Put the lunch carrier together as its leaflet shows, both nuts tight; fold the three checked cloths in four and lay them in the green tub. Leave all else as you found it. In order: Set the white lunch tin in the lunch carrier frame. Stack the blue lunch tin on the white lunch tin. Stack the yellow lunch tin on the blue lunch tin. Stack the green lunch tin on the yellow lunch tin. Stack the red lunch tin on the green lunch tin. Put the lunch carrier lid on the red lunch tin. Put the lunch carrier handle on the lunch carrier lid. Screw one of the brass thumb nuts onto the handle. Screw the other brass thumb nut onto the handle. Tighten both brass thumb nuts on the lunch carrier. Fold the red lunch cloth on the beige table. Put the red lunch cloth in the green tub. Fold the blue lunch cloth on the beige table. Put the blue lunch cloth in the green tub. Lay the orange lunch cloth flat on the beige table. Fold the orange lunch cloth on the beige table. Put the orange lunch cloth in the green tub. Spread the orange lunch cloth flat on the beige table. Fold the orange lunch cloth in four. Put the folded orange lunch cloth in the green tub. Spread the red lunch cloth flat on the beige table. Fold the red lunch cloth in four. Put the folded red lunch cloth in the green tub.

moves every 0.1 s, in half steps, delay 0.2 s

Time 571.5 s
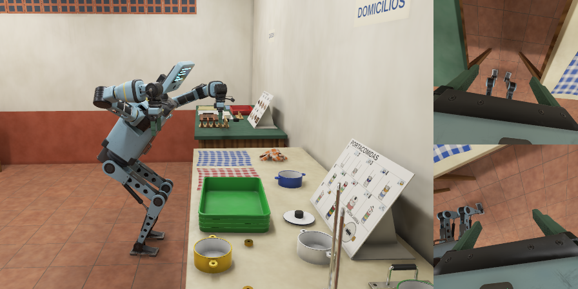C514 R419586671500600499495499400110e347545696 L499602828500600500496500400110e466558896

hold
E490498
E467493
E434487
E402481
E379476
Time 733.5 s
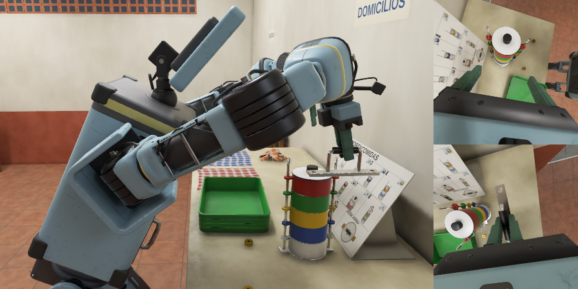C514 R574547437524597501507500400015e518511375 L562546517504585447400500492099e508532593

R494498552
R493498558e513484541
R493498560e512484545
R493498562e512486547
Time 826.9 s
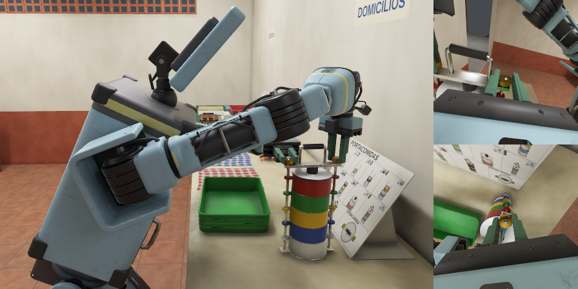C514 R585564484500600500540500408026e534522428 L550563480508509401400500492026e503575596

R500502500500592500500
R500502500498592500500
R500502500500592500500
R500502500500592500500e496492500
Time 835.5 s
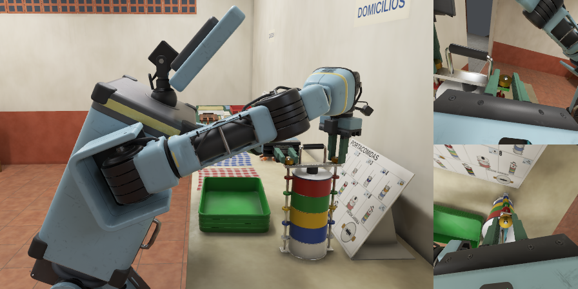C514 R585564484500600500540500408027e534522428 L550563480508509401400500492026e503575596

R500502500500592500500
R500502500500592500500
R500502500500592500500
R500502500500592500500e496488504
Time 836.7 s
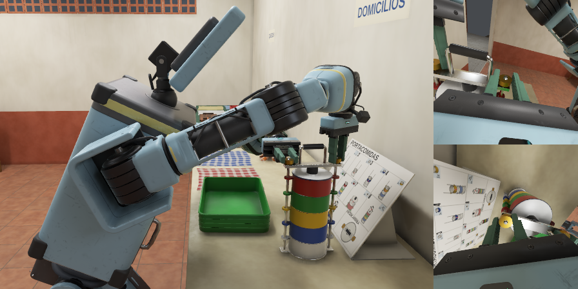C514 R585564484501600500418500443027e533519429 L550563480508509401400500492026e503575596

hold
R500498500
R500498500500480500500
R500500500502442500500
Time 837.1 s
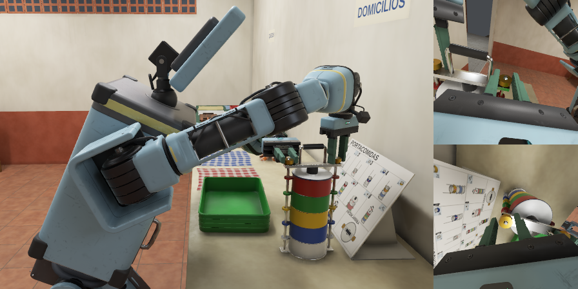C514 R585565484500600499418500443036e533519429 L550563480508509401400500492026e503575596

R500500500502416500500
R500500500500408500500e502504500
R500500500498408500500
R500500500500408500500
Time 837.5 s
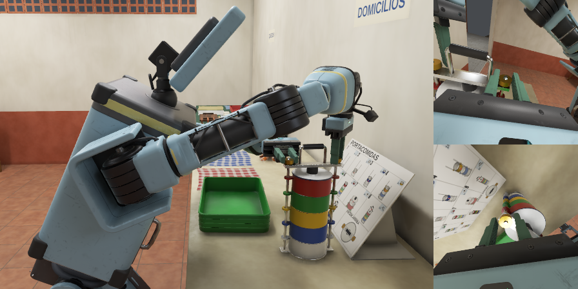C514 R585564484500600500452500412036e533520428 L550563480508509401400500492026e503575596

R500500500500408502500
R500500500500408500500e502504500
R500500500500408500500
R500500500500408500500
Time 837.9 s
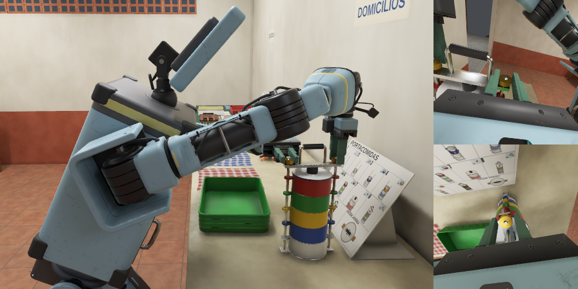C514 R585564484500600500528500404036e534522428 L550563480508509401400500492026e503575596

R500502500500408500500
R500500500500408500500e500504498
R500498500500430500500
R500498500500466500500
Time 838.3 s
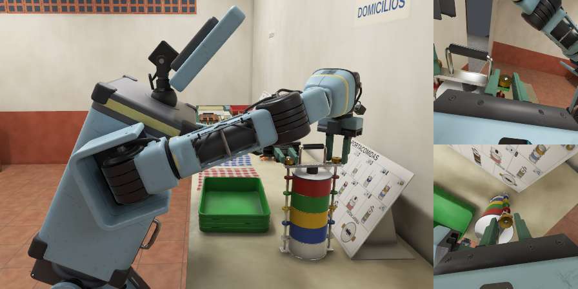C514 R585565484500600500583500444036e535524428 L550563480508509401400500492026e503575596

hold
hold
R500502500500500500481
hold
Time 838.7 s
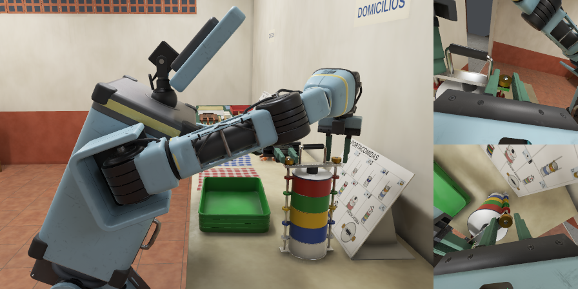C514 R585564484500600500591500458036e535524428 L550563480508509401400500492026e503575596

hold
hold
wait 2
R500502500500508500500
R500502500500540500500
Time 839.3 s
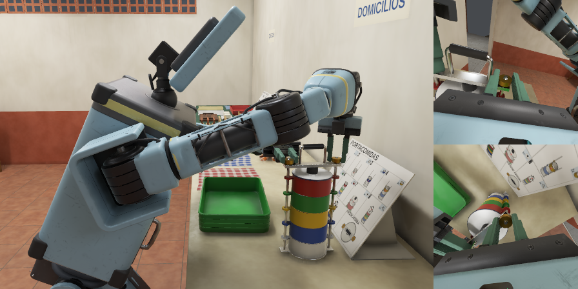C514 R585564484500600500591500458027e535524428 L550563480508509401400500492026e503575596

R500502500500572500500e496492498
R500502500500588500500
R500502500500594500500
R500502500500594500500
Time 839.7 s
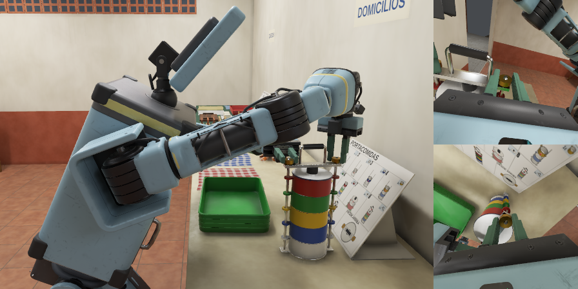C514 R585564484500600500563500422027e534523428 L550563480508509401400500492026e503575596

R500502500500592500500e496490500
R500502500500592500500
R500502500500592500500
R500502500498592500500
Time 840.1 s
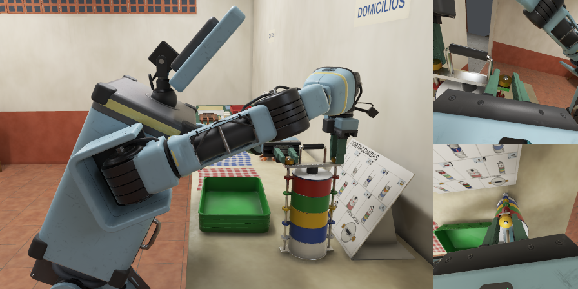C514 R585564484500600500506500400027e534522428 L550563480508509401400500492026e503575596

R500502500498592500500e494490504
R500502500500592500500
R500502500500586500500
R500502500500554500500
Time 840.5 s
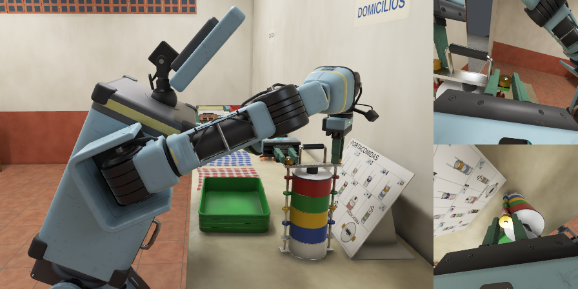C514 R585564484500600500434500425027e533520428 L550563480508509401400500492026e503575596

hold
hold
hold
hold
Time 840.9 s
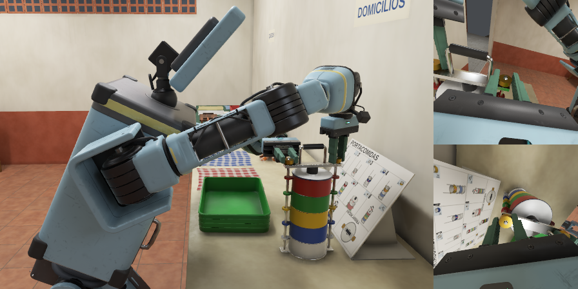C514 R585564484500600500418500443027e533519428 L550563480508509401400500492026e503575596

R500500500500500500510
R500500500500500500508
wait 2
R500500500500492500500
R500500500500460500500e500498502
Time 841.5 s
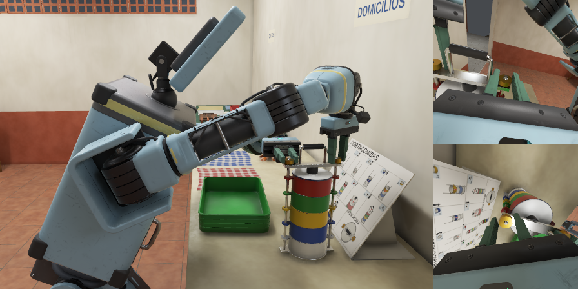C514 R585564484500600500418500443035e533519428 L550563480508509401400500492026e503575596

R500500500500426500500
R500498502500410500500
R500500500500408500500
R500502500500408500500e502504500
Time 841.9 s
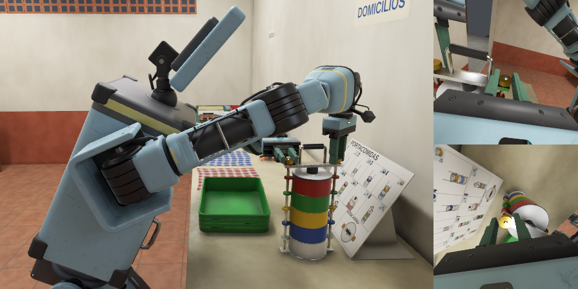C514 R585564484500600500437500422035e533520428 L550563480508509401400500492026e503575596

R500500500500408500500
R500498500500408500500
R500500500500408500500
R500502500500408500500e502504500
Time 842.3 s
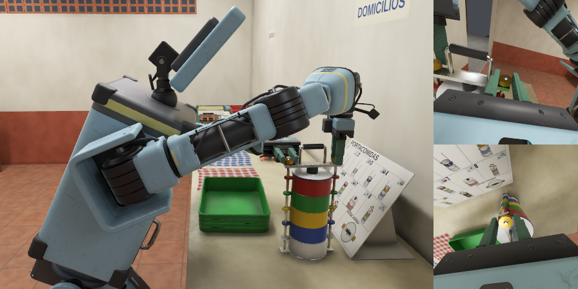C514 R585564484500600500502500400035e534521428 L550563480508509401400500492026e503575596

R500502500500408500500
R500498500500406500500
R500500500500414500500
R500500500500446500500
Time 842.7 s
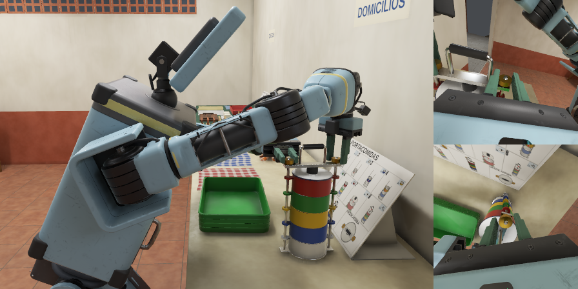C514 R585565484500600500572500431035e535523428 L550563480508509401400500492026e503575596

hold
hold
R500500500500500500500
R500500500500500500481
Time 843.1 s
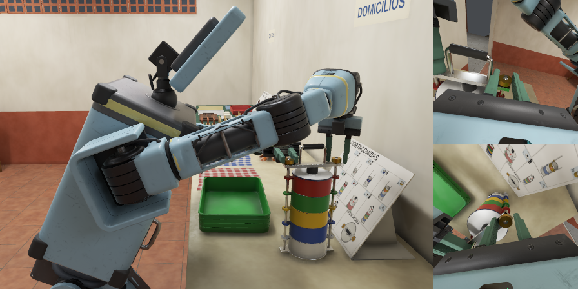C514 R585564484500600500591500457035e535524428 L550563480508509401400500492026e503575596

hold
hold
hold
hold
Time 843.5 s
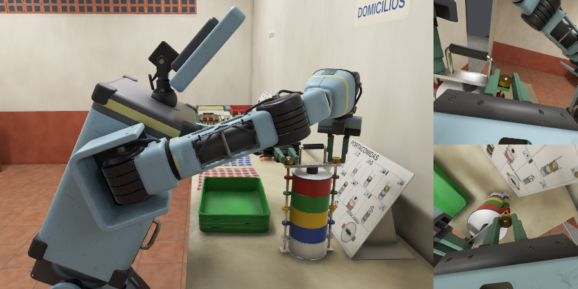C514 R585564484500600500591500458025e535524428 L550563480508509401400500492026e503575596

R500502500
R500502500500520500500e498494500
R500502500500558500500
R500502500500584500500
R500502500500592500500e498490502
R500502500500594500500
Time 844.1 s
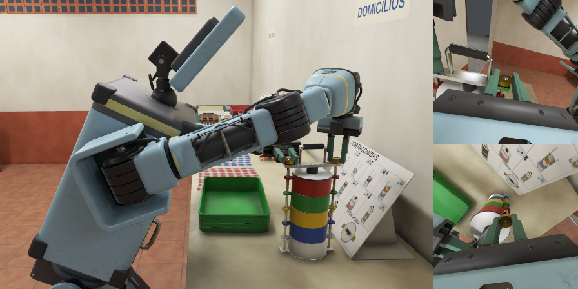C514 R585564484500600500575500434025e535523428 L550563480508509401400500492026e503575596

R500502500500592500500
R500502500498592500500
R500502500498592500500e496492504
R500502500500592500500
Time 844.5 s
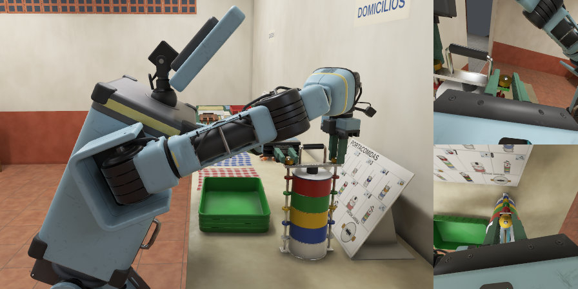C514 R585564484500600500515500401025e534522428 L550563480508509401400500492026e503575596

R500502500500592500500
R500502500500592500500e496490502
R500502500500592500500
R500502500500572500500
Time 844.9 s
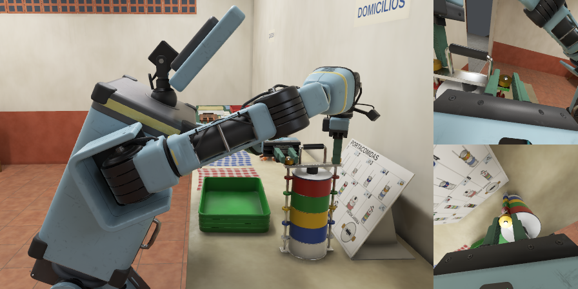C514 R585564484500600500448500415025e533520428 L550563480508509401400500492026e503575596

R500502500500534500500
hold
hold
hold
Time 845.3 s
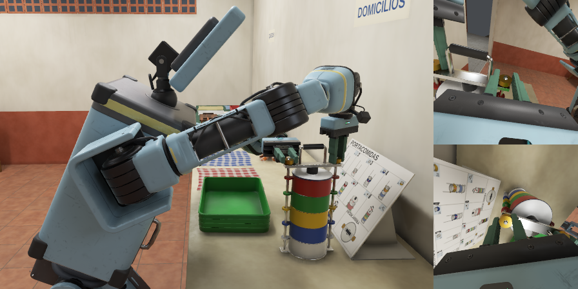C514 R585565484500600500418500443025e533519428 L550563480508509401400500492026e503575596

R500500500500500500510
hold
hold
hold
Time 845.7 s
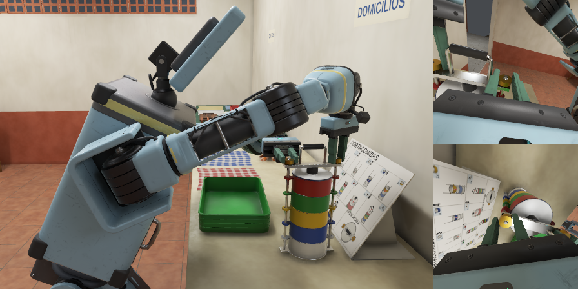C514 R585565484500600500417500444035e533519428 L550563480508509401400500492026e503575596

R500500500500492500500
R500500500500460500500
R500500500500426500500e502504500
R500500500500410500500
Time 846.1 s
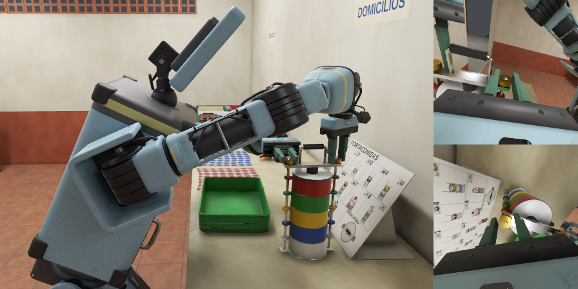C514 R585565484500600500426500433035e533520428 L550563480508509401400500492026e503575596

R500500500500408500500
R500500500500408500500e504506502
R500500500500408500500
R500500500500408500500
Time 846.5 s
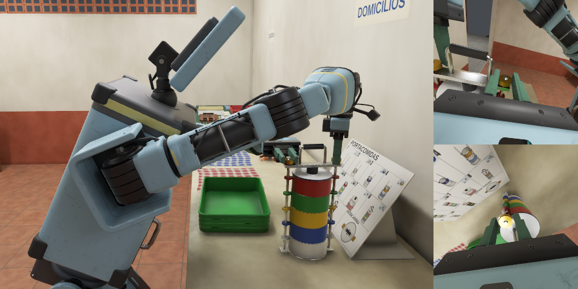C514 R585565484500600500476500403035e534521428 L550563480508509401400500492026e503575596

R500500500500408500500e502504500
R500500500500408500500
R500500500500408500500
R500502498500408500500
